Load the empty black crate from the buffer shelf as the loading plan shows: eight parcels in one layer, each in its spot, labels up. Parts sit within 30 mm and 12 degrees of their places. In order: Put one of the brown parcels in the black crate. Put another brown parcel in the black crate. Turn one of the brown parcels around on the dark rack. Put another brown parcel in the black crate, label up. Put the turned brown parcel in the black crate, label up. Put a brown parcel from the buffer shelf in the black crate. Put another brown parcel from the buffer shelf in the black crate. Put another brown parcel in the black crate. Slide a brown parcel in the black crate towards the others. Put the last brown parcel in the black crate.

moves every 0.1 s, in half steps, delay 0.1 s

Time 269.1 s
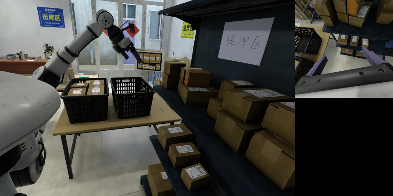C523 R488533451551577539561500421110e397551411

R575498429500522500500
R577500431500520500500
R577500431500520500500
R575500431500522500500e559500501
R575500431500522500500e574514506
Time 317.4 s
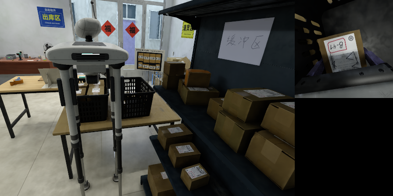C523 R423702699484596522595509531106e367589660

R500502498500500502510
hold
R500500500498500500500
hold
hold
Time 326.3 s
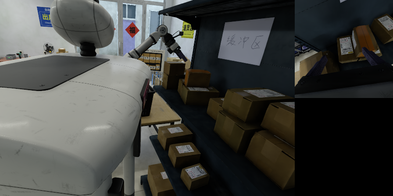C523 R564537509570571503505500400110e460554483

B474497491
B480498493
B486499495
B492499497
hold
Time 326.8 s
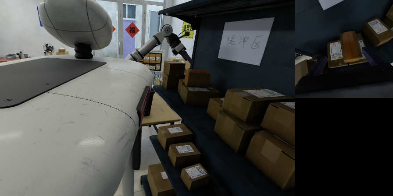C523 R568537494570571501502500400110e464554469

hold
hold
hold
hold
hold
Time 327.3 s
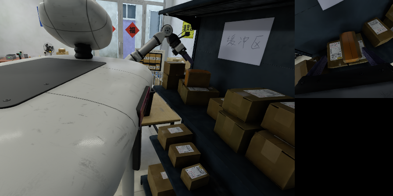C523 R568537494570571501502500400110e464554469

hold
R516504493501502496500
R532508485499502494500
R546514479500502492500
R550514478500504490500
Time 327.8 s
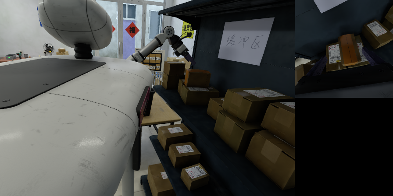C523 R574538491573568500501500400110e466556469

R543512481500504490500
R532510485
R518506492501502496500
hold
hold
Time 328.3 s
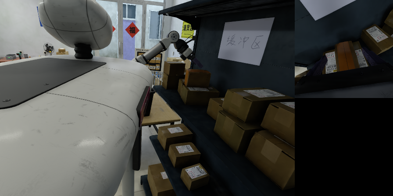C523 R582541488577564499498500400110e469559470

hold
hold
R504512499
R508526500
R512538501
R514542501
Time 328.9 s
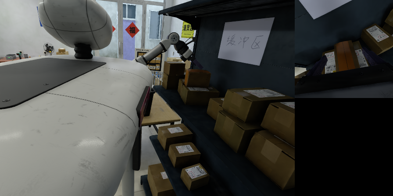C523 R583544488577564499498500400110e469562471

R515542499
R515538499
R515534499
R514530501
R512522501
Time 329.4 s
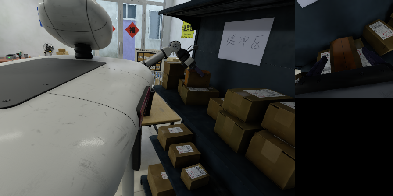C523 R587554488577564499498500400110e469567473

R508516500
R504508499
hold
hold
R504506501498500500460
R504506499498500500460
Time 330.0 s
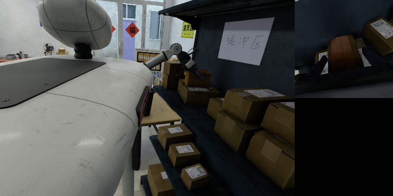C523 R588557488576565499498500400110e469567473

R506506499498500498460
hold
R506506501500500498460
R504506501500500500460
R504506501498500500490
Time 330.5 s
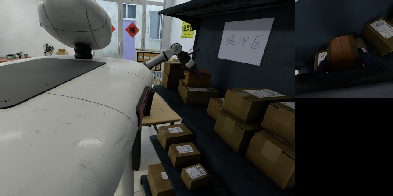C523 R588557488576565499498501400083e469567473

R504506501498500500490
R504498501498500500490
R504486501
R502480500
R498484498
hold
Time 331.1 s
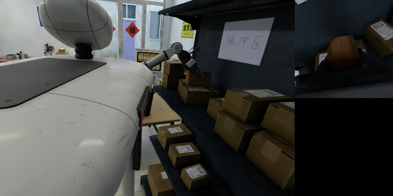C523 R589555488576565499498500400082e471566472

hold
R500498502
hold
hold
hold
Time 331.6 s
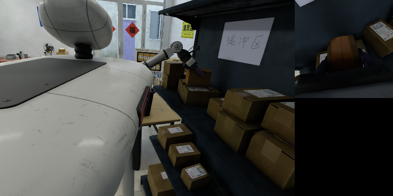C523 R588554488576564499499500400082e471566472

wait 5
R502498500500490498500
R504496501500480500500
R504496499500472500500
R507496497500466500500
R507496497500464500500e496472489
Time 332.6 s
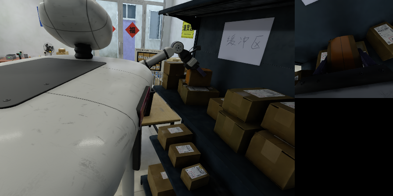C523 R589553488576564511515500401082e468561471

R505496497500464500500
R504496499500464500500e511478488
R504494499500464500500e523488491
R507496497500466500500e530496492
R507498497502466500500e535496491
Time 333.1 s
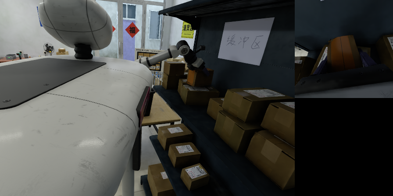C523 R591553488568564536547499412082e472556468

R505498497500464500500e540498488
R503498497500464500500e544500487
R503500497500464500500e548502486
R505500497500464500500e547500484
R505500495500464500500
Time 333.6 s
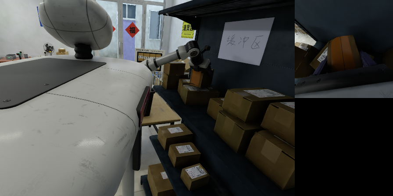C523 R592552487553564556573500432081e484557465

R503498495500464500500
R501498494500464500500
R501498496500464500500
R503498495500464502500
R503498495500464500500
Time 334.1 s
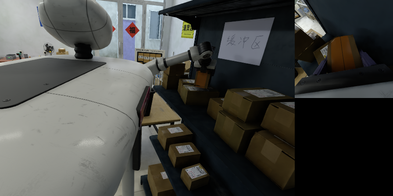C523 R593552486531564570592499460081e496551456

R504498493500464500500
R501500494500466500500
R502500492500466500500
R502500492500464500500
R502504492502468500500
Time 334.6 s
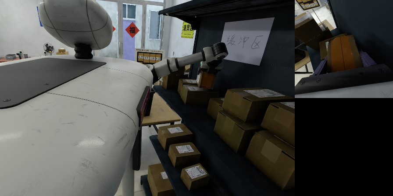C523 R594553485506565576600500492081e509550445

R502512492502474500500
R501516496500484500500
R500514498
R500508500
R500502500
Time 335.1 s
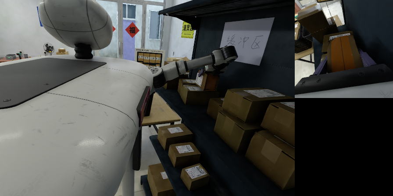C523 R594556484493564576600500509081e514551441

hold
hold
R500500500500500500529
hold
hold
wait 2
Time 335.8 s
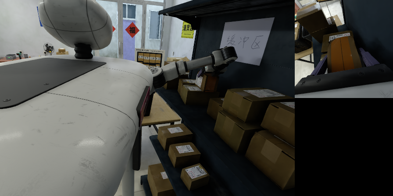C523 R594556484494564576600500509105e514551441

hold
hold
hold
R500480498
R499458494
R500438490
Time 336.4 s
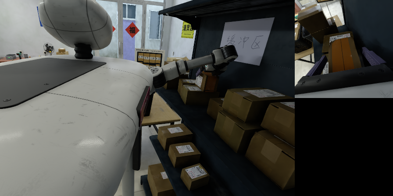C523 R594552483493564576600500509110e515549438

R500430492
R495428505502506500500
R486436526504514501500
R475454556506524499500
R467474581509532498500e418494590
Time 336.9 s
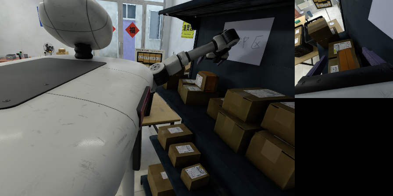C523 R592535488501563578600500499110e513543434

R463486590508536500500e412514601
R463486590508536500500e420528591
R464482588509536498500e425532577
R464484586509536498500e432538567
R462484588510536500500e438540558
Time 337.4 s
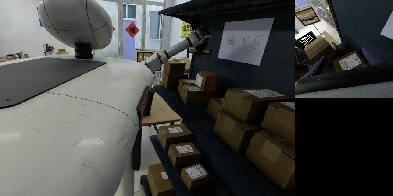C523 R581530511528557578594501466110e492549457

R462484588510536500500e440534548
R462484586509536498500
R463486584509536498500
R461488581508536500500
R457490574506536501500
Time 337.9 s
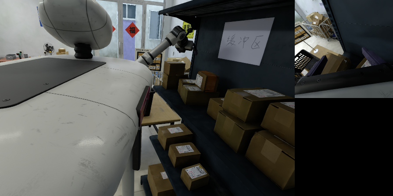C523 R572527532551551570579504439110e480555466

R450496558502536502500
R439502542499536504500
R431510523495536505500
R424520508492534508500
R420526492487532511500
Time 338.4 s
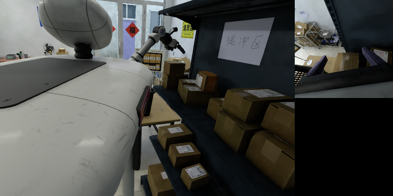C523 R556527544569554549555505416110e470558469

R422526484485532511500
R434522485488526510500
R449518489492520508500
R473510492
R490502498497504503500
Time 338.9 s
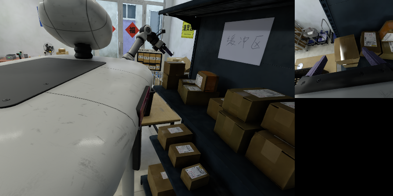C523 R538533541573563526533500406110e461559471

R500500500
hold
R504502501
R526504504506500501500
R551510509513500505500
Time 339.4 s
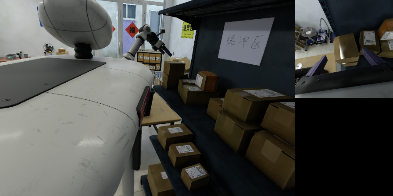C523 R540534541572564526533501405110e463558470

R573514512517502506500
R582516516519502506500
R573514514519502506500
R555510510515500505500
R529504507508500502500
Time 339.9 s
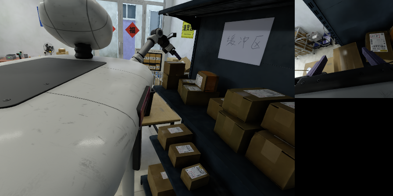C523 R558537545569564535530518406110e476556467

hold
hold
hold
R500510500
R500520500e493526515
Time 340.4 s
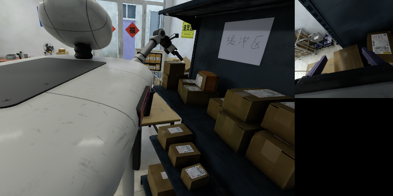C523 R560538545569563535530519407110e477556467

R500528502
R500530500
R500526500
R500520502
R498510510
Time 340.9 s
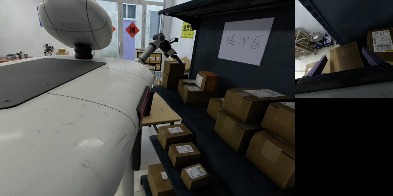C523 R560544545569563535530519407110e474563471

R494504517
R495504513494500499500
R499508506486500497500
R499512504481500494500
R499516504481500494500
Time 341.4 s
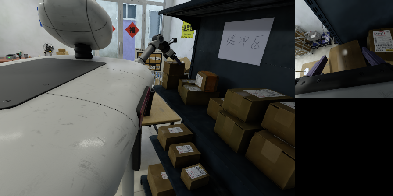C523 R559547548571564529530510405110e477562469

R499520504484500496500
R499522504488500497500
R500524502
R500528502498498500500
R500526502
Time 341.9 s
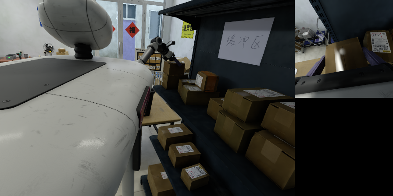C523 R559552548573565523531500405110e476565471

R500518502
R500510502
R500504502
hold
hold
R500500500500500500460
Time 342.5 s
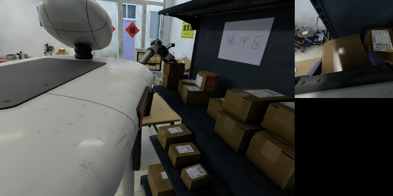C523 R558555548573565524531500405110e474568472

R500500500500500500460
R500500500500502500460
R500500502500502500460
R502496500500500500490
R502480500500500500490
R502462500500500500490
